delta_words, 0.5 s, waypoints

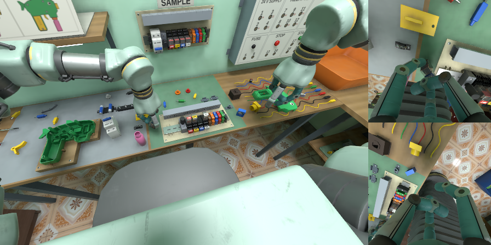R 306 326 321, 0 100 0, 26 0 -97, 30, tips 0 27 106, 18 11 146, -18 10 146. L -125 426 306, 1 100 0, 51 0 86, 29, tips 0 -28 106, 19 -7 150, -19 -7 150. Base. Head -15 55. Camera 475, 0 82 58, 100 0 0

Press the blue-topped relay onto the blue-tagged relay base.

R right 1 open 1t500500499i501500500m500500500 L right 84 up 69 away 8 cw 19 close 15t500500500i485503494m516503495 B500500500 E500500
